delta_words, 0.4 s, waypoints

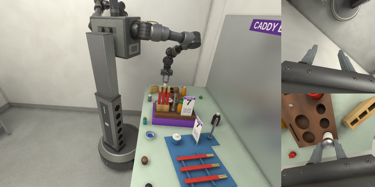R 249 580 1208, -1 100 0, -100 -1 10, 33. L -175 225 1568, 1 100 0, -92 1 -40, 60. Base. Camera 1507, 0 51 86, 100 0 0

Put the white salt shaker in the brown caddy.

R right 1 down 6 away 1 close 4 L right 0 B500500500
